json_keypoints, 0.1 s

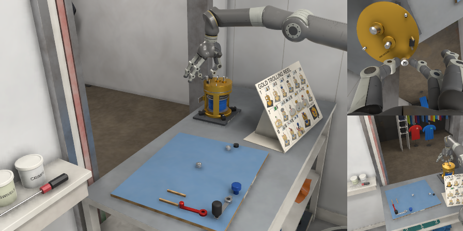R 870 -88 1007, 14 -2 -99, 58 81 6, 21, tips 0 -24 175, 30 99 174, 0 21 178, -30 96 175. Base. Camera 99 1320 1522, 52 -75 -41, -83 -55 -4
{"arm": {"points": [853.0, -85.4, 1125.9, 858.0, -105.2, 1005.9, 881.8, -71.5, 1008.4], "thumb": [0.0, -23.8, 174.9], "index": [30.3, 98.5, 174.3], "middle": [0.0, 20.8, 177.5], "ring": [-30.3, 96.2, 175.3]}, "base": [0.0, 0.0, 0.000]}

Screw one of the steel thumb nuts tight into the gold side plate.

{"arm": {"points": [853.3, -87.4, 1124.7, 864.4, -110.2, 1005.3, 877.9, -68.1, 1006.7], "thumb": [0.0, -25.5, 174.9], "index": [30.3, 99.1, 174.8], "middle": [0.0, 21.3, 177.3], "ring": [-30.3, 95.7, 175.8]}}
